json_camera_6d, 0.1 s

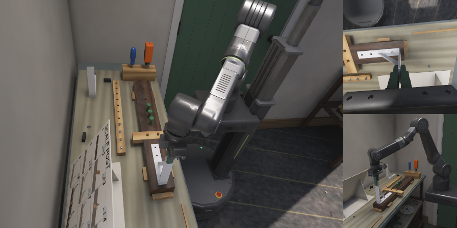R -6 147 776, -17 70 69, 21 71 -67, 4. Base. Camera 871, 17 -70 -69
{"arm": {"position": [-0.006, 0.147, 0.776], "rotation": [0.963, -0.025, 0.269, 0.207, 0.710, -0.673], "gripper": 0.004}, "base": [0.000, 0.000, 0.000]}

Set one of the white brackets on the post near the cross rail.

{"arm": {"position": [-0.007, 0.147, 0.776], "rotation": [0.963, -0.025, 0.269, 0.207, 0.710, -0.673], "gripper": 0.028}, "base": [0.000, 0.000, 0.000]}
